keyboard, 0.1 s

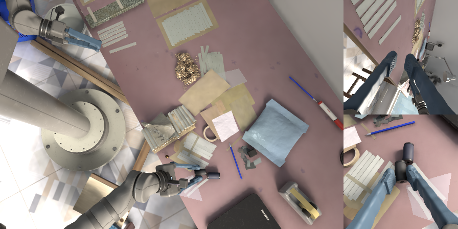R 84 973 -15, 73 67 14, 18 0 -98, 21. L -286 940 459, 90 41 -16, 40 -91 -7, 15. Camera 1750, 0 98 20, 100 0 0

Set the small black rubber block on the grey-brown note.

R> f2 z10
